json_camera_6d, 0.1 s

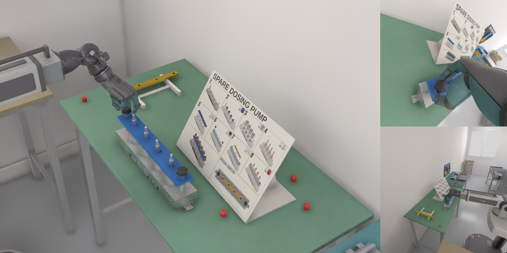R -216 -60 1808, 1 78 63, 94 20 -26, 43, tips 15 18 122, 24 76 123, 6 76 123, -9 30 74, -18 32 67. Base. Camera 1220, -1 -78 -63
{"arm": {"position": [-0.216, -0.060, 1.808], "rotation": [0.328, -0.594, 0.735, 0.945, 0.201, -0.259], "gripper": 0.043, "thumb": [0.015, 0.018, 0.122], "index": [0.024, 0.076, 0.123], "middle": [0.006, 0.076, 0.123], "ring": [-0.009, 0.030, 0.074], "little": [-0.018, 0.032, 0.067]}, "base": [0.000, 0.000, 0.000]}

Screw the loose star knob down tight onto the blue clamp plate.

{"arm": {"position": [-0.216, -0.061, 1.809], "rotation": [-0.120, -0.628, 0.769, 0.993, -0.086, 0.085], "gripper": 0.043, "thumb": [0.015, 0.019, 0.122], "index": [0.024, 0.075, 0.123], "middle": [0.006, 0.076, 0.123], "ring": [-0.009, 0.031, 0.077], "little": [-0.018, 0.032, 0.068]}, "base": [0.000, 0.000, 0.000]}
